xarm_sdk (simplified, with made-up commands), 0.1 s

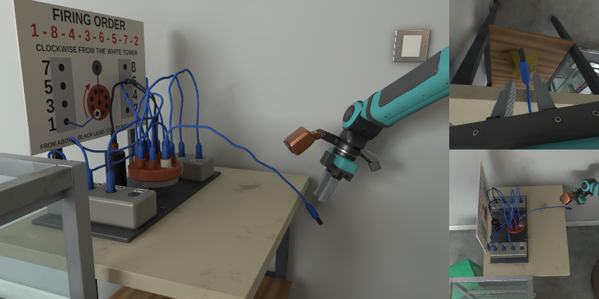R 361 -570 801, 42 0 -91, -12 99 -5, 29. Camera 571 387 1142, 5 -97 -22, -100 -5 0
arm.set_servo_cartesian([360.8, -570.1, 801.0, -176.8, 24.6, -172.0])
arm.set_gripper_position(224)

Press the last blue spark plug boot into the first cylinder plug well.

arm.set_servo_cartesian([365.4, -569.5, 787.7, -176.8, 24.6, -172.0])
